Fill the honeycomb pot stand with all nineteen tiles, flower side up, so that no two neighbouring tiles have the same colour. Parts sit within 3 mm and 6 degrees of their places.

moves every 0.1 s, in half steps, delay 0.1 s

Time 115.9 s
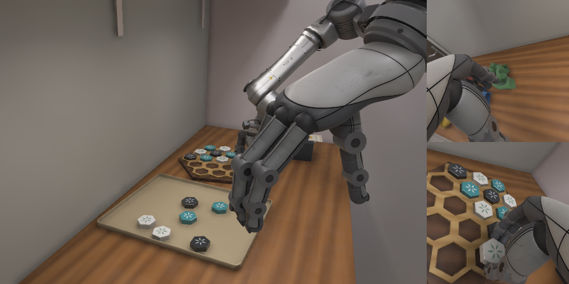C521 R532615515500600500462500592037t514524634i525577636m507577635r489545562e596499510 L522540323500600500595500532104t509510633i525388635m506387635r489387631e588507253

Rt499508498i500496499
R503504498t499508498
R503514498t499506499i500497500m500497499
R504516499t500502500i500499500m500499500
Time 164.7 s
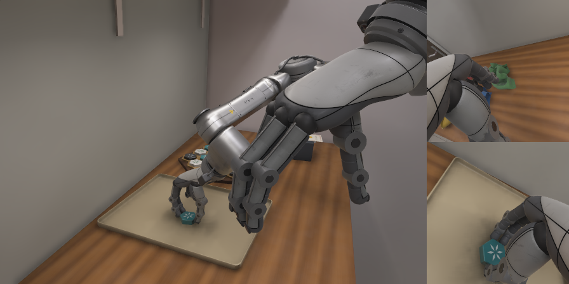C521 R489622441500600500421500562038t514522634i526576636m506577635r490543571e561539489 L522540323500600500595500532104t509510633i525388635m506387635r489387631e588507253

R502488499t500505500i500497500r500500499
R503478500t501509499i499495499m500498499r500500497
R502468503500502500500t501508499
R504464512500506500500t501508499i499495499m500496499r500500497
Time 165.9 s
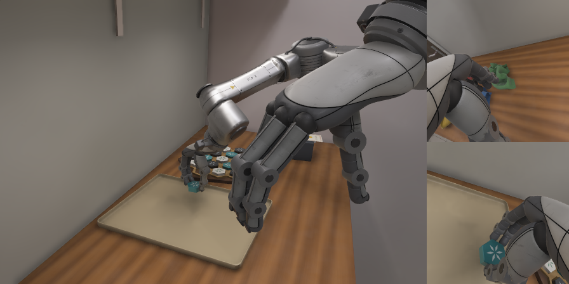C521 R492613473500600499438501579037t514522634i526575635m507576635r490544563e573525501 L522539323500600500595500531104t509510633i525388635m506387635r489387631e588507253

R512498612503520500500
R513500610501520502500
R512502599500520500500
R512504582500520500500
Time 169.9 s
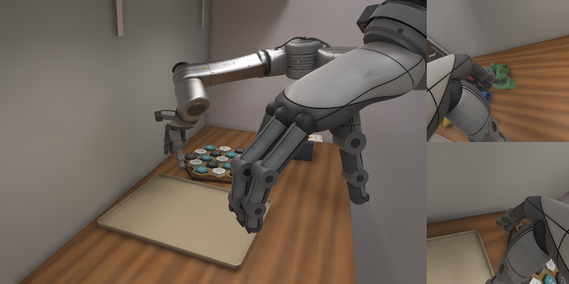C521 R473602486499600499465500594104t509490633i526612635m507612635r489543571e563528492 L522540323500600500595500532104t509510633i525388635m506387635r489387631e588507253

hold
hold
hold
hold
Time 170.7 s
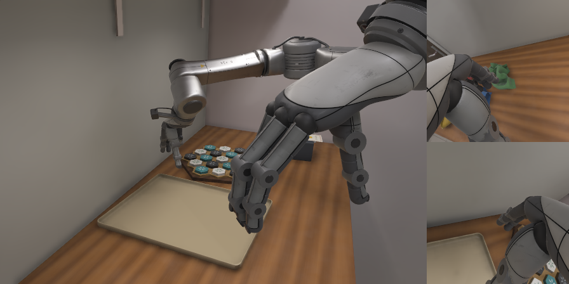C521 R472601485499600499465500594104t509490633i526612635m507612635r489543571e562527492 L522540323500600500595500532104t509510633i525388635m506387635r489387631e588507253

hold
hold
hold
hold
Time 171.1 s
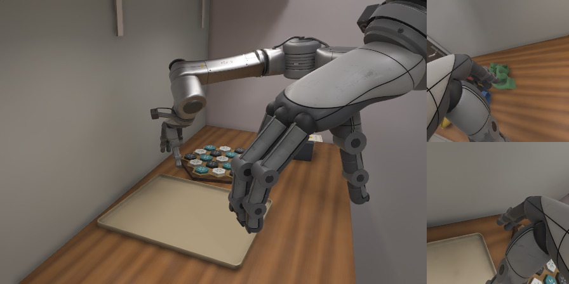C521 R472601485499600499465500594104t509490633i526612635m507612635r489543571e562527492 L522540323500600500595500532104t509510633i525388635m506387635r489387631e588507253

done
